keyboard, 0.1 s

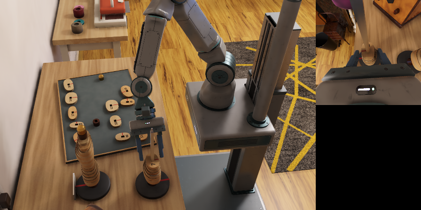R -17 868 707, 15 71 -69, -98 0 -21, 56. Base. Camera 1014, 0 67 74, 100 -1 0

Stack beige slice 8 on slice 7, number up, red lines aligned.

> a9 r5 w17 i5 q2 j1
